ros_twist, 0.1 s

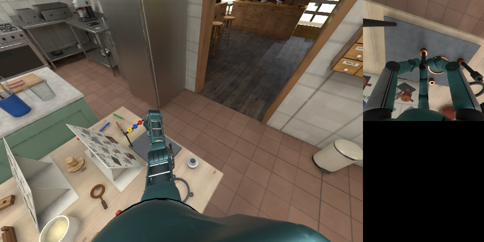R 660 -98 908, 0 -1 -100, -98 -21 0, 14, tips 0 -16 151, 14 8 151, -12 7 152. Base. Head -26 49. Camera 101 -34 1643, 59 -29 -75, -43 -90 0

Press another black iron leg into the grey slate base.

twist: {linear: {x: 0.000, y: 0.000, z: -0.041}, angular: {x: 0.00, y: 0.00, z: 0.00}}
gripper: {position: 0.001}
thumb: {thumb_x: 0.000, thumb_y: 0.000, thumb_z: 0.000}
index: {index_x: 0.000, index_y: 0.000, index_z: 0.000}
middle: {middle_x: 0.000, middle_y: 0.000, middle_z: 0.000}
cmd_vel: {linear: {x: 0.000, y: 0.000}, angular: {z: 0.00}}
head: {pan: 0.00, tilt: 0.00}
